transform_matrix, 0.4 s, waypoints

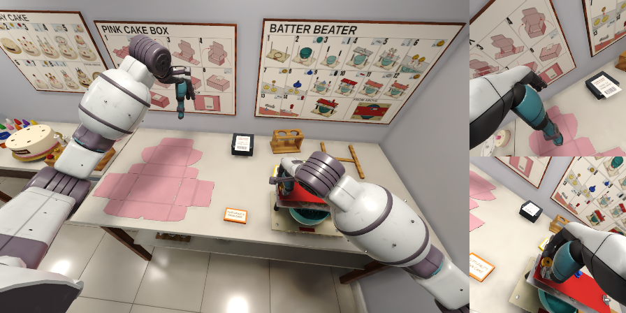R 499 -123 195, 1 1 -100, 100 4 1, 23, tips 20 34 153, 34 77 154, 8 78 154. L 743 287 348, 0 0 -100, -100 0 0, 119, tips 21 13 152, 30 -130 154, 6 -130 154. Base. Camera 106 11 748, 68 8 -73, 12 -99 0
right matrix: -0.039 0.999 0.007 0.499 0.999 0.039 0.006 -0.123 0.006 0.007 -1.000 0.195; gripper: 0.023; thumb: 0.020 0.034 0.153; index: 0.034 0.077 0.154; middle: 0.008 0.078 0.154
left matrix: 0.000 -1.000 0.001 0.743 -1.000 0.000 -0.001 0.287 0.001 -0.001 -1.000 0.348; gripper: 0.119; thumb: 0.021 0.013 0.152; index: 0.030 -0.130 0.154; middle: 0.006 -0.130 0.154
base: 0.000 0.000 0.000

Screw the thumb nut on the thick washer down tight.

right matrix: -0.485 0.874 -0.002 0.499 0.874 0.485 -0.002 -0.124 -0.001 -0.002 -1.000 0.194; gripper: 0.028; thumb: 0.020 0.032 0.153; index: 0.034 0.081 0.154; middle: 0.008 0.082 0.154
left matrix: 0.000 -1.000 0.000 0.743 -1.000 0.000 0.000 0.287 0.000 0.000 -1.000 0.348
